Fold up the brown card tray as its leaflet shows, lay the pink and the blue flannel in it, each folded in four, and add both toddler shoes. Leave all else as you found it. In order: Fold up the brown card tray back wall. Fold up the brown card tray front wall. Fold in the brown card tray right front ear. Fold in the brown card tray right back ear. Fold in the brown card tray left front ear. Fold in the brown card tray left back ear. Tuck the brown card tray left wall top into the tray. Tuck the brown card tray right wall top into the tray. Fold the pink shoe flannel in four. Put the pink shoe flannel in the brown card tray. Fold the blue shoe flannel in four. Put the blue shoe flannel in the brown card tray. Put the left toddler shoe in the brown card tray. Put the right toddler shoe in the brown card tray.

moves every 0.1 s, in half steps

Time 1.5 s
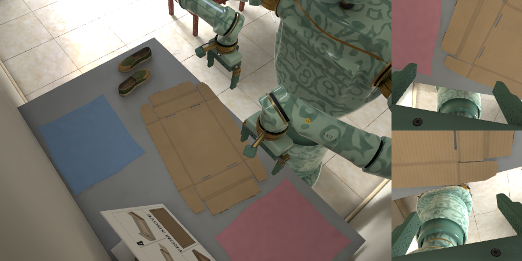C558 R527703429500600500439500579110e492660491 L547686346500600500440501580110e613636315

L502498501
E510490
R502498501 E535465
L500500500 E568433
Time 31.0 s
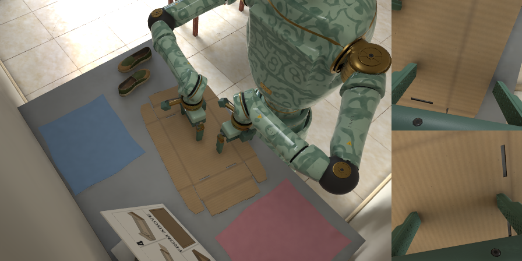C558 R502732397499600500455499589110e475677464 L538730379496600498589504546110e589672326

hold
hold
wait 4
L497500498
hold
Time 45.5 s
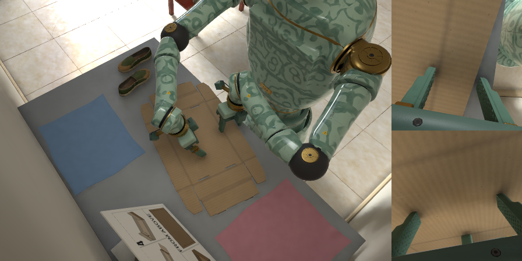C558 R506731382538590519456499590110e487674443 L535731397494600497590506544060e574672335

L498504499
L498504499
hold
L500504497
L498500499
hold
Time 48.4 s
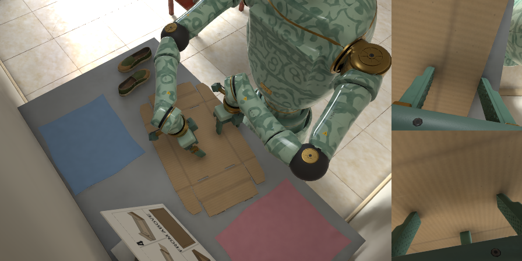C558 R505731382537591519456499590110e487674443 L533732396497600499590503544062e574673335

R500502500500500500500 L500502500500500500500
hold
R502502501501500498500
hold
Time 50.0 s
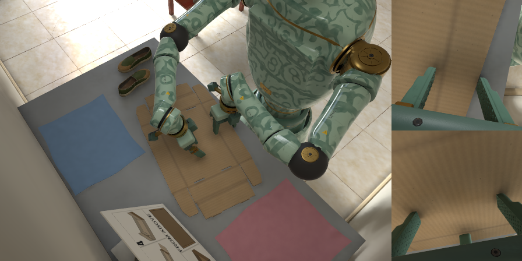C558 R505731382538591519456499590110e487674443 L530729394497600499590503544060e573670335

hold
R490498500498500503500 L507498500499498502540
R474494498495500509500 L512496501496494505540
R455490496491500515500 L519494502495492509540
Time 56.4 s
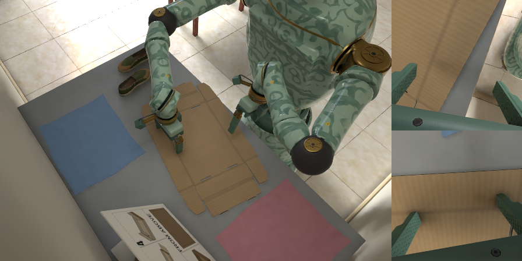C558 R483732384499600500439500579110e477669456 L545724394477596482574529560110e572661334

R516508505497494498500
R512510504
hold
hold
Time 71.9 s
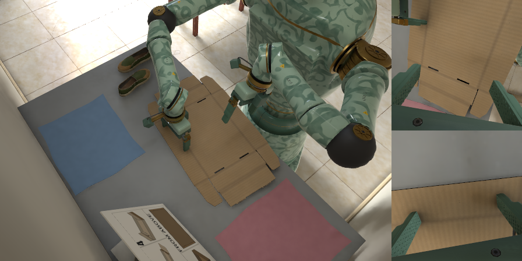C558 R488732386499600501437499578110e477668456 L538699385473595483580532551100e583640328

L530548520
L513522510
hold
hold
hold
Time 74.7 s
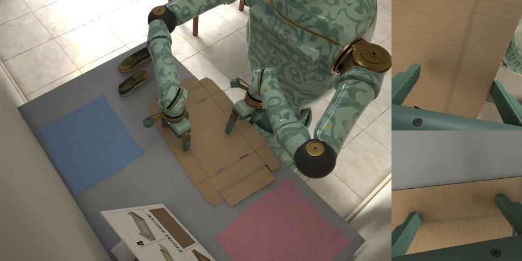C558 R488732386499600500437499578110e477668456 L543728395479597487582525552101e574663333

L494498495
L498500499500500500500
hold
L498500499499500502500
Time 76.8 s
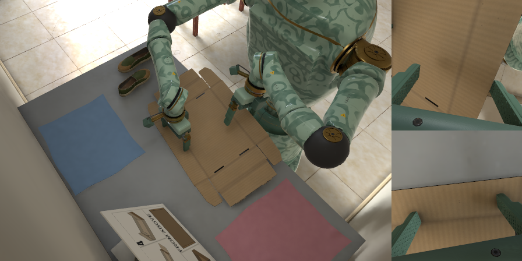C558 R488732386499600500437499578110e477668456 L541711393480597486582524552102e575648332

L485474491
L483474489
L483476489
L481476488
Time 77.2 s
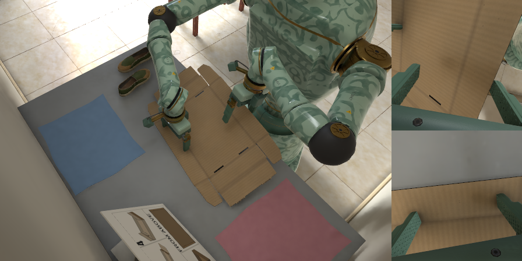C558 R488732386499600500437499578110e477668456 L539706392480597487582524552102e576644332

L481476488
L485486491
hold
hold
hold
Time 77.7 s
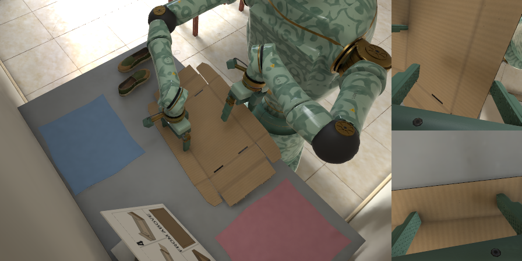C558 R488732386499600500437499578110e477668456 L538703391480597487582524552102e577642332

L486492492e502504497
L481484488
L480482487
L478482486
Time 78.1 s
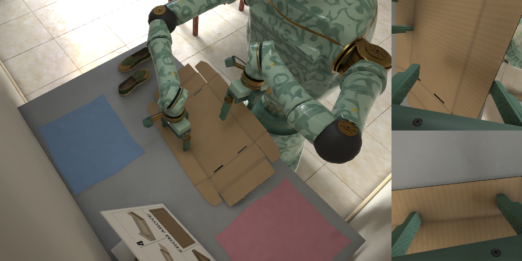C558 R488732386499600500437499578110e477668456 L536700390480597487582524552102e578641331

L478482486
L481482485
L483482487
L483482487
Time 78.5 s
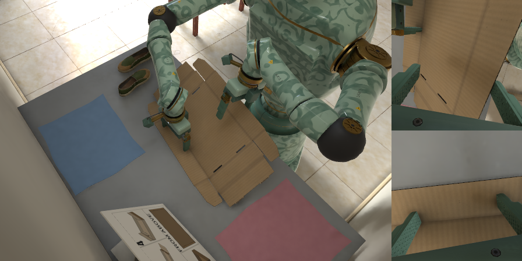C558 R488732386499600500437499578110e477668456 L533696388480597487582524552101e579639331

L480482487
L481482488
L481482488
L483484487
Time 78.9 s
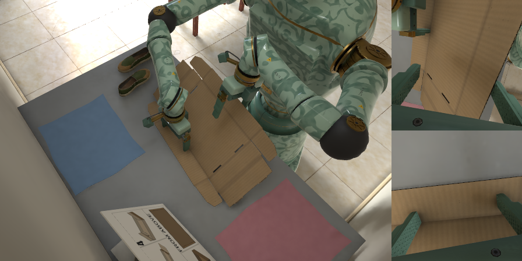C558 R488732386499600500437499578110e477668456 L530692386479597486582525552101e579637331

L483484487
L483484487
L481484488
L483486489
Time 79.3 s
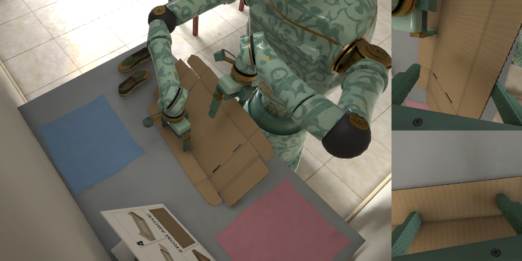C558 R488732386499600500437499578110e477668456 L527688384479597486582525552101e580635332

L489490491
L494496495
hold
hold
L506510505
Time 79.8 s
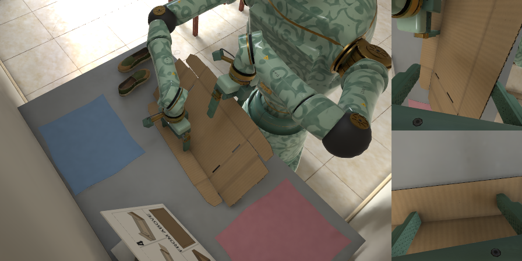C558 R488732386499600500437499578110e477668456 L526688384479597486582525552101e580635332

L515520509
L520526513
L519526512
L519526512
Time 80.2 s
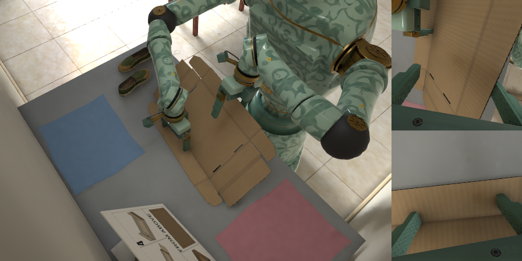C558 R488732386499600500437499578110e477668456 L530692386478597486581526552100e579636331

L519526512
R502518507 L517526511
R502512507 L517528511
R501508506 L515528509
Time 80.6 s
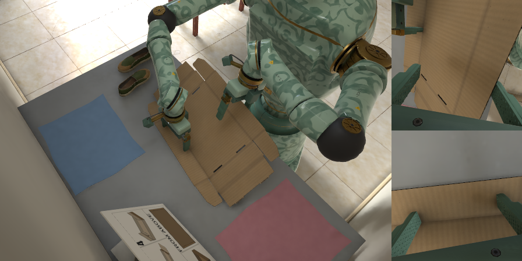C558 R488732386499600501437499578110e477668456 L534698389478597486581526552100e578639331

R501504506 L515526509e494524498
R501502506 L513524510e493522500
R502500504 L513524510
R502498504 L511522509
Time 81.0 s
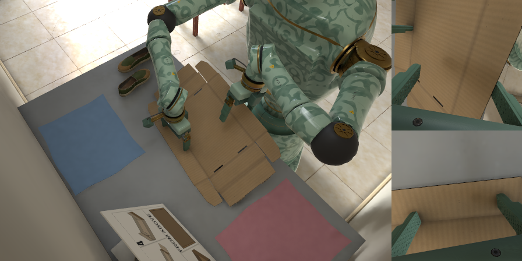C558 R488732386499600502437498577110e477668456 L536703391478597486581526552100e577643331

L511524506
R500496503 L511524506
R502496501 L511522506
R502496501 L510522507
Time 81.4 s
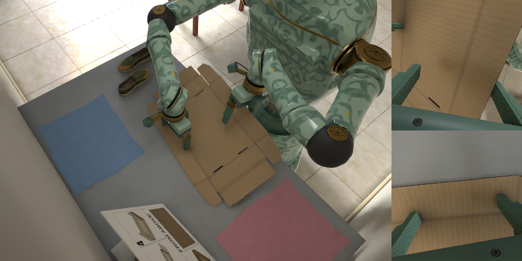C558 R488731386499600502436498577110e477667456 L539708392478597486581526552100e576646332

R502496501 L510524507
R502494501 L508524506
L508524506
R502496501 L509524505
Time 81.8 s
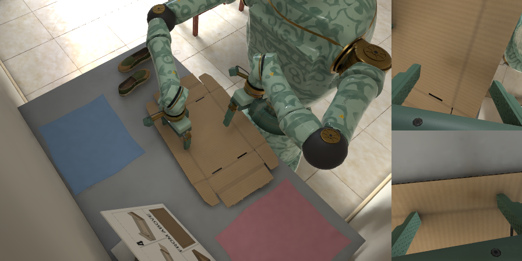C558 R489730387499600502436497577110e477666456 L540713393478597486582526552100e575649332

R502496501 L509524505
R502496501 L508524506
R502496501 L508524506
R502494501 L506522505
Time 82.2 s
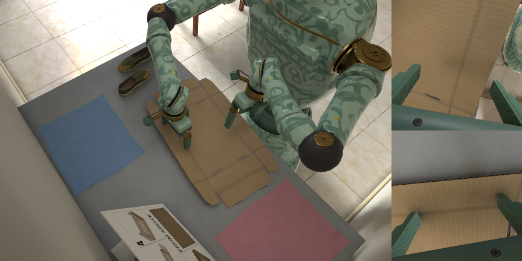C558 R489730387499600502436497577110e477666456 L542719394478597486582526552100e574653332

R503494502 L508522503
L506522502
R502496501 L505522504
R502496501 L505522504
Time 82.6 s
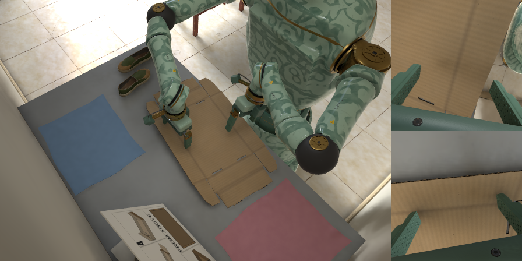C558 R489729387499600503436497577110e476665456 L543724394478597486582526552100e573657333

R503494502 L505522504e500528500
L503522502
R503496502 L502522501
R505490504 L502522501
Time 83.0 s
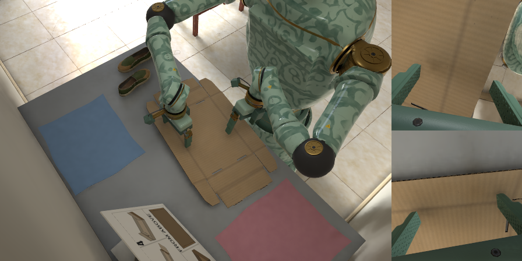C558 R489728387499600503436497577110e476665457 L543728395478597486582526552100e573663333

R508488506 L503520502
R505492504 L504512501
L503504500
L500500500
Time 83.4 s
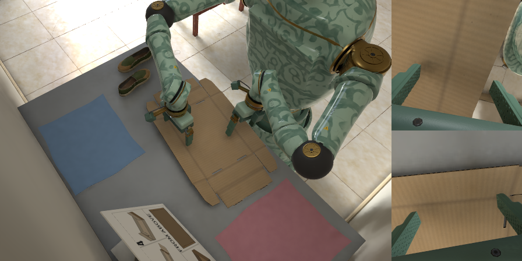C558 R490726388499600502436498577110e476664457 L544731395478597486582526552100e574665333

hold
R502498501
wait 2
L503498502
hold
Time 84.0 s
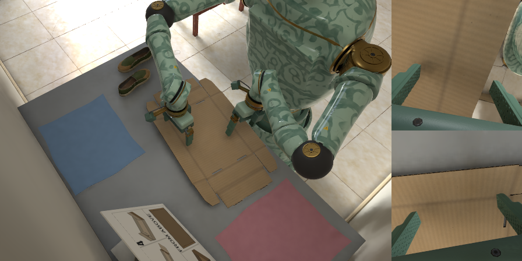C558 R490726388499600503436498577110e476664457 L544731395478597486582526552100e574665333

hold
L500500500
hold
R506500505500502500500
R513502513500504500500 L502500497
R523504523500508500500 L506500492
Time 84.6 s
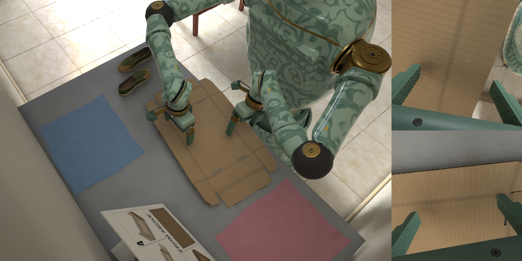C558 R491727389499600502437498578110e475664458 L544731395478597486582526552100e574665333

R532506534500514500500 L510500490
R538506539500516500500 L510500490
R540508540500514500500 L509500489500502500500
R542510537501510498500 L510500487
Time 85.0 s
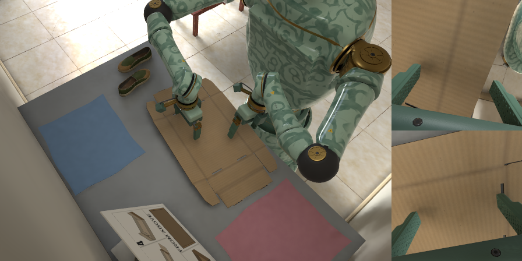C558 R499728396499600502446498584110e473667463 L546731392478597486582526551100e577665331

R542514534e498524516 L511500489
R538516529 L510500490
R530512523 L506500492
R519508515 L504500495
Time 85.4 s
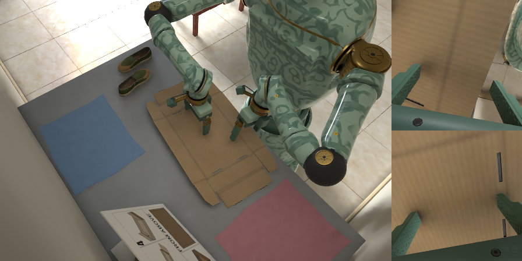C558 R507731403500600502447498585110e473671465 L547732390478597486582526551100e581665329

hold
hold
hold
hold
hold
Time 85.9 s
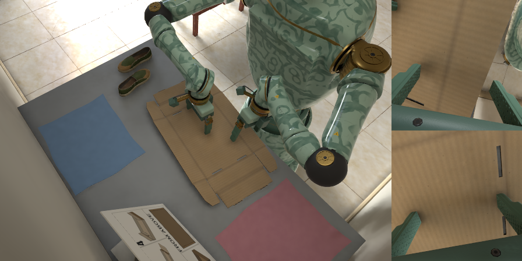C558 R508732403500600503447498585110e473671465 L548732390478597486582526551100e581666329

R502504501
R502512501
R502516501
R502518501
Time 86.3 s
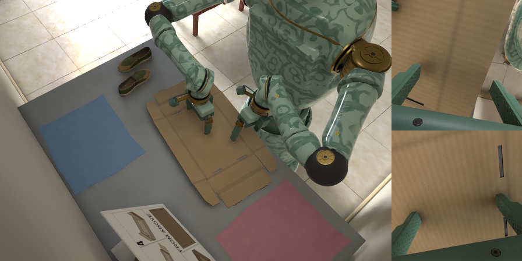C558 R508732403500600501447499585109e473672466 L548732390478597486582526551100e581665329

R500516503
R500514503
R500512503
hold
R503510502
R506510505
R508512506
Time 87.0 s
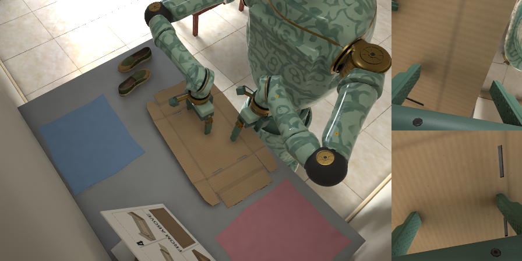C558 R508732403500600501447499585109e473672466 L548732390478597486582526551100e581666329

R510512507
R511512509
R511510509
hold
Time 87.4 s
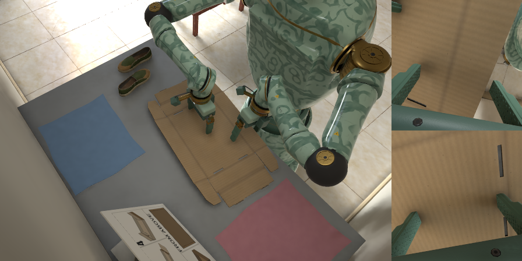C558 R509732404500600501448500585110e473672466 L548732390478597486582526551100e581666329

R504512505
hold
hold
R504514505
R504518505
R504520505
R504522505
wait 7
L498500499
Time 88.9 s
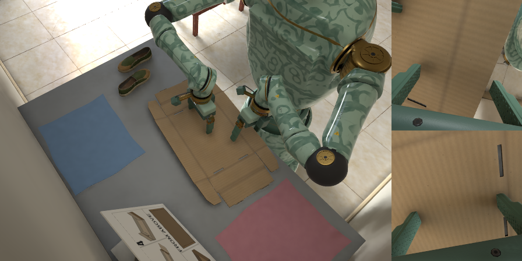C558 R509732404500600501448499585110e473672466 L548732390478597486582526551100e581666329

L497500498
L495500496
hold
L497500498
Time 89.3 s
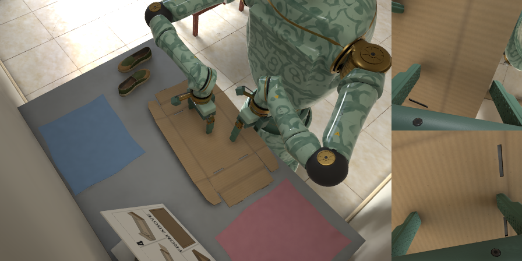C558 R509732404500600501448499585110e473672466 L547732390478597486582526551100e581666329

L495500496
hold
L497500498
L497500498
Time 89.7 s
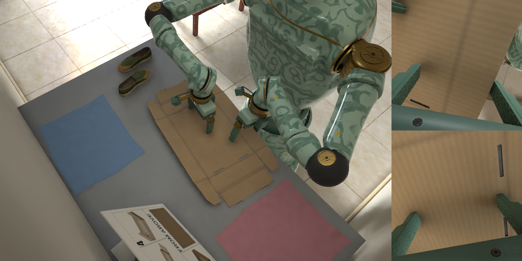C558 R509732404500600501448499585110e473672466 L546732389478597486582526551100e582666328

L495500496
L495500496
hold
L497500498
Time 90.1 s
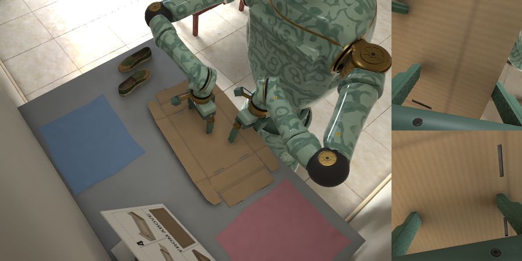C558 R509732404500600501448499585110e473672466 L546732389478597486582526551100e582666328

L497500498
L495500496
hold
L500500500
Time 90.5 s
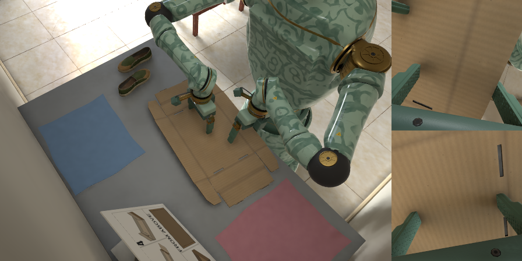C558 R509732404500600500448499585110e473672466 L545732388478597487582525551101e582666328

hold
hold
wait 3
L498494499
L497490498
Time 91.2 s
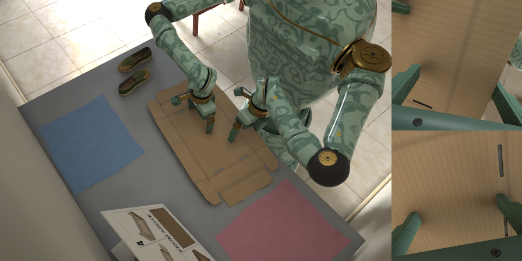C558 R509732404500600501448499585110e473672466 L546731388478597486582526551101e582665328

L497488498
L497488498499500502500
L497488498
L495488496
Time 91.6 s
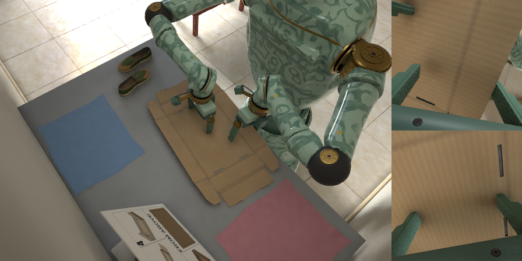C558 R509732404500600500448499585110e473672466 L545729388478596486582527551101e582663328

L494486498
R504524505 L494486498
L492486497
L492486494
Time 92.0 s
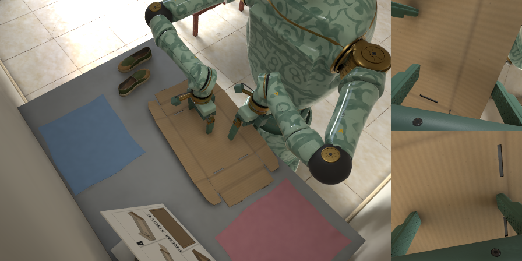C558 R509732404500600500448499585110e473672466 L545727388478596486582526551102e581661328

L492486494
L491486495
L491488495
L489488494
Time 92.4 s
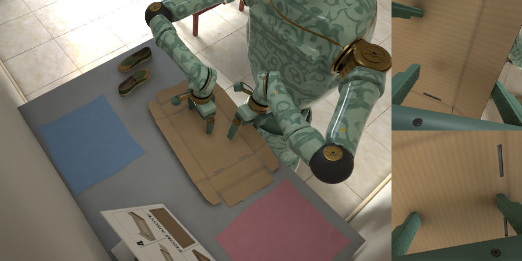C558 R509732404500600500448499585110e473672466 L544725388478597486582526551102e581660328

L489486494
L489486494
L489488494
L488490493
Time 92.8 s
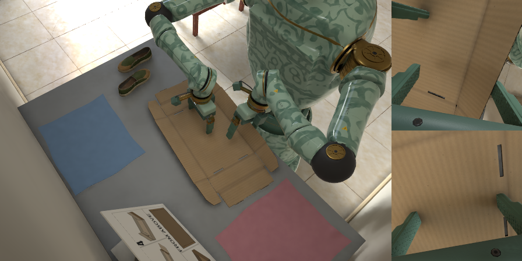C558 R509732404500600500448499585110e473672466 L543723387478597486582526551102e582658328

L488490493
L488490493
hold
L491496495
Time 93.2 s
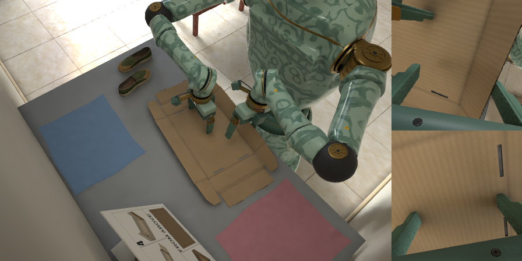C558 R509732404500600500448499585110e473672466 L542722387478597486582526551102e582657328

hold
hold
hold
L489494494
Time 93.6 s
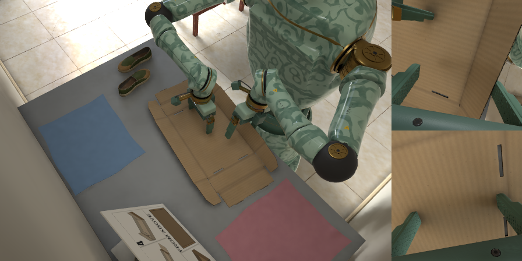C558 R509732404500600500448499585110e473672466 L542721386478597486582526551102e582657328

L486492492
L485490491
L483490489
L483492489
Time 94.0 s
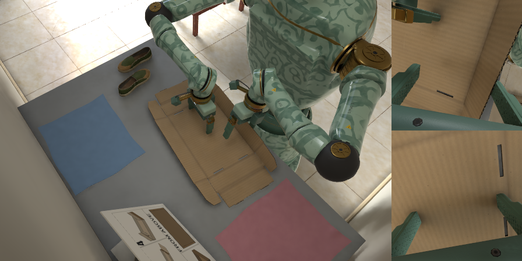C558 R509732404500600500448499585110e473672466 L540720385479597486582526551102e582655327

L483494489
L483494489
L481494488
L483496489
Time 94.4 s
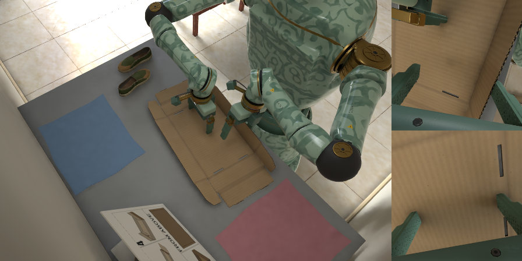C558 R509732404500600500448499585110e473672466 L538718384479597486582525551101e583654327

L485498491
L485500491
L483500489
L484500488
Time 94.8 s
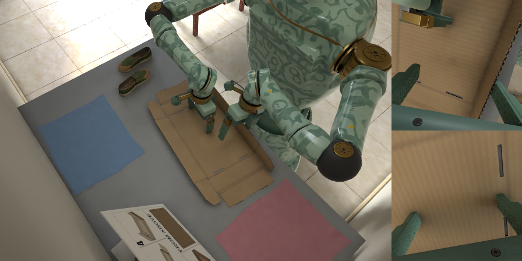C558 R509732404500600500448499585110e473672466 L536718383479597486582525551102e583654327

L486500489
L486502489
L484502488
L484504488
